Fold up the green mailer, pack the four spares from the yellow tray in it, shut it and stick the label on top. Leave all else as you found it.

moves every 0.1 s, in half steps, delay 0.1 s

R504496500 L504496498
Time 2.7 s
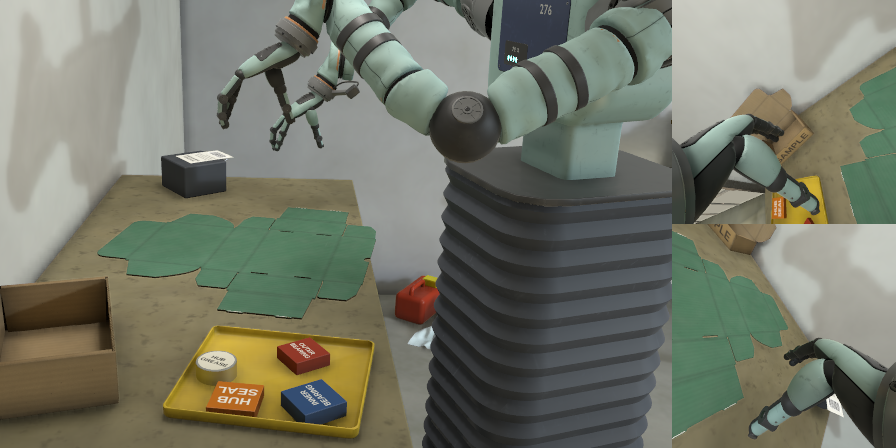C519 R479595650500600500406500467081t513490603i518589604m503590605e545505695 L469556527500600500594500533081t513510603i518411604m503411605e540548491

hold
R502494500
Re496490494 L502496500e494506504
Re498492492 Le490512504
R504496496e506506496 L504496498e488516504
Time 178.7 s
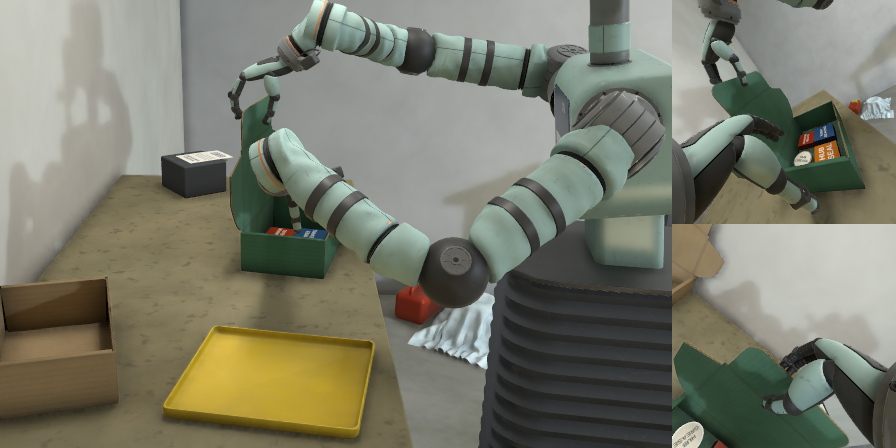C519 R462567580486599503402486516036t513515605i518564605m504564605e537541633 L479597547515590542535535413081t513511603i518411604m503410605e538592475

R504524502 L475480469519480479500
R504510502 L471478471519478479500
R504502502 L471478473517478479500
L469478475517478479500
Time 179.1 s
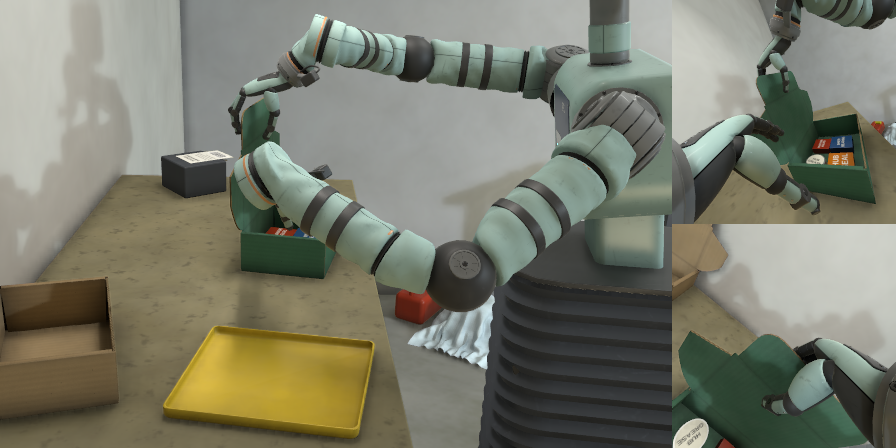C519 R462573580486599503402486516036t513515605i518564605m504564605e536545634 L473593540520580557554540426081t513511603i518411604m503410605e539592472

L469476475519478479500
L469476475519478479500
L471478475517480479500
L471478475517478481500
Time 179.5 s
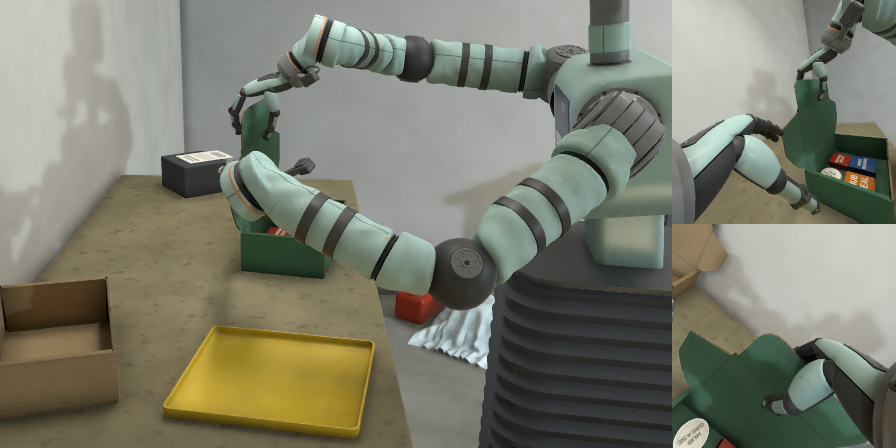C519 R462573580486599503402486516036t513515605i518564605m504564605e536545634 L466588534522567571571539442081t513511603i518411604m503410605e539591472

L469476475519478481500
L469478479519478479500
L472480485517478479500
L470486495517478479500
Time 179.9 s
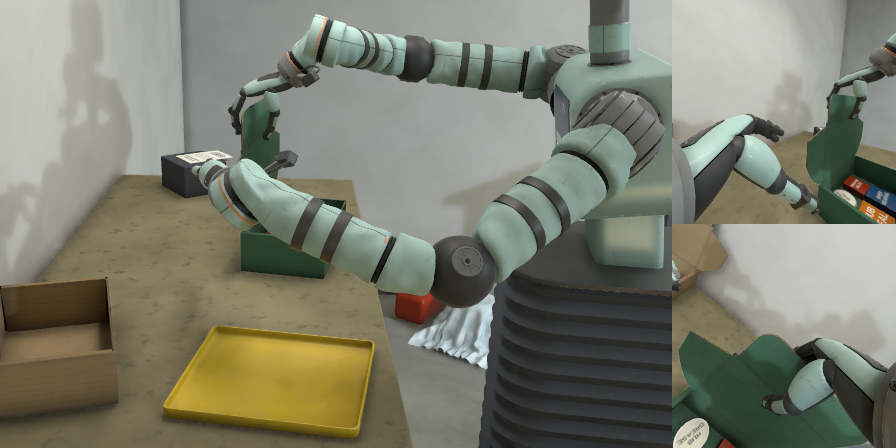C519 R462573580486599503402486516036t513515605i518564605m504564605e536545634 L458583529519552583585534460081t513511603i518411604m503410605e539590471

L468494505519478479500
L468500517519478479500
L469504527517478481500
L469506531517478481500
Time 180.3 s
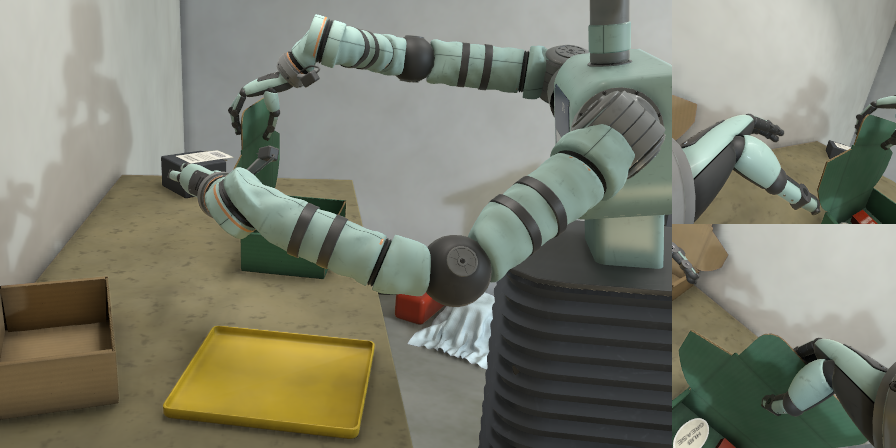C519 R462573580486599503402486516036t513515605i518564605m504564605e536545634 L451582531511537592595523479081t513511603i518411604m503410605e538590473

L469506531519478479500
L471506529519478479500
L471506531517478481500
L477506537516482484500
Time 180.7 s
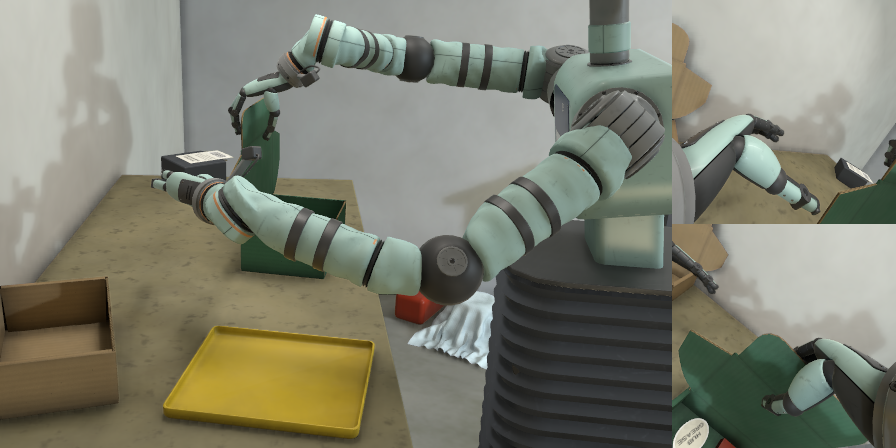C519 R462573580486599503402486516036t513515605i518564605m504564605e536545634 L442584538499520598600508500081t513511603i518411604m503410605e536593480

L485504542512486486500
L497504548508490492500
L505504550504494496500
L509502542
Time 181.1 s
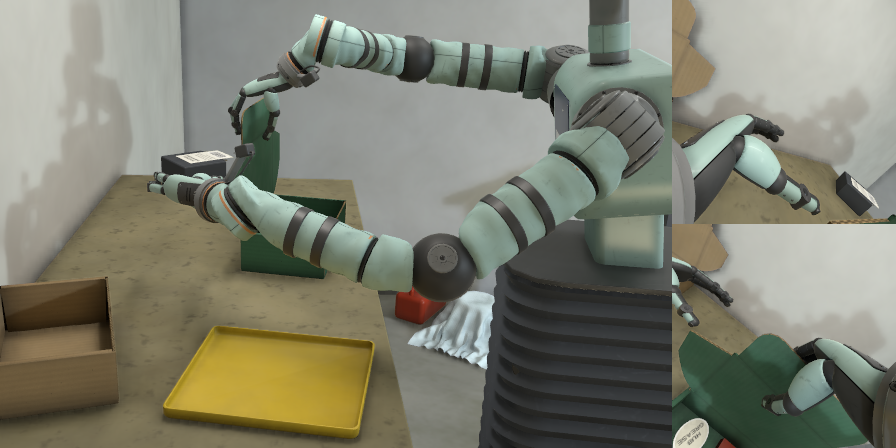C519 R462573580486599503402486516036t513515605i518564605m504564605e536545634 L439586548493514599600500508081t513511603i518411604m503410605e535594484

L511498530
L508498516
L504496506
hold
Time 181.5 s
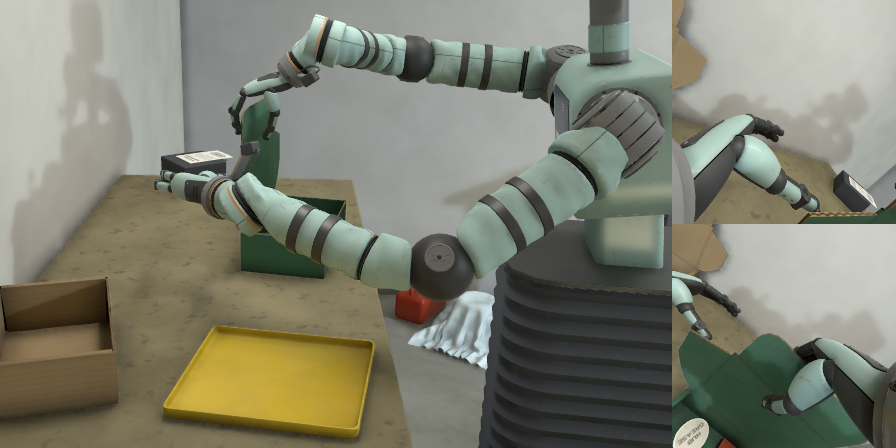C519 R462573580486599503402486516036t513515605i518564605m504564605e536545634 L440586552492514599600500508081t513511603i518411604m503410605e535594485

hold
hold
hold
hold
R504496504
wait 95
Rt500504500i500497500m500498500
R502496502500502500500t500506500i500495500m500495500
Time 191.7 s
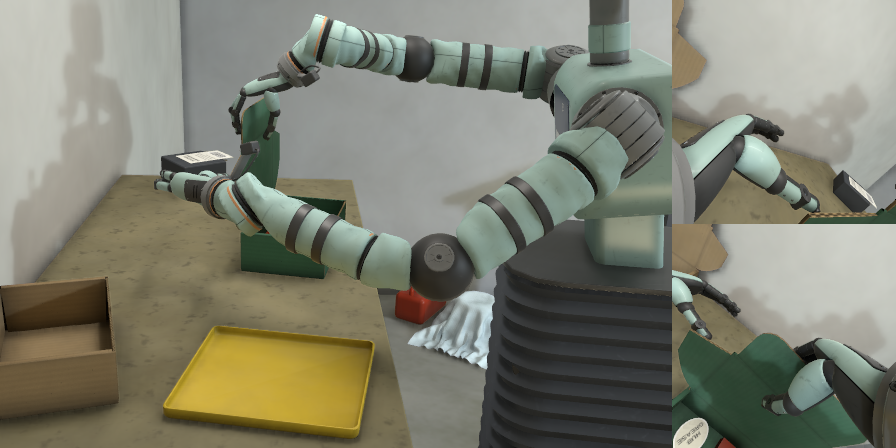C519 R462573580486599503402486516036t513515605i518564605m504564605e536545634 L440586552492514599600500508081t513511603i518411604m503410605e535594485

Ri500495500
Rt500505500i500495500m500495500
Rt500505500i500495500m500495500
Rt500505500i500495500m500495500
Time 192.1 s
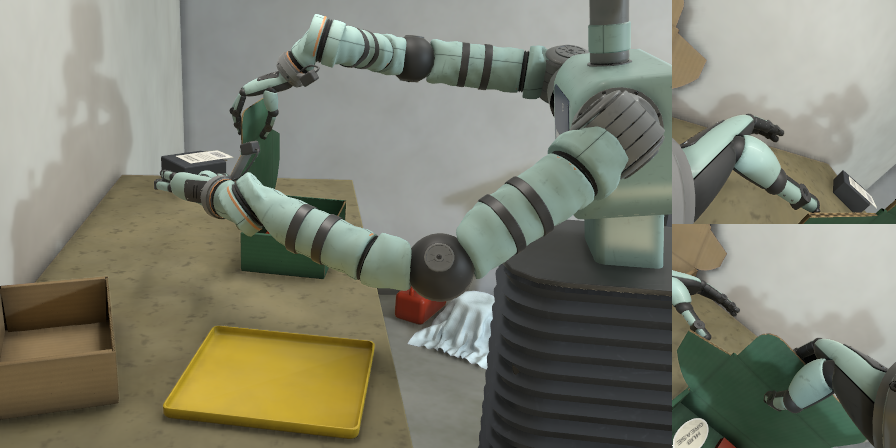C519 R462573580486599503402486517025t513521605i518558605m504559605e536545634 L440586552492514599600500508081t513511603i518411604m503410605e535594485

Rt500504500i500495500m500495500
Rt499505500i500495500m500495500
Rt499505500i500495500m500495500
Rt500505500i500494500m500495500
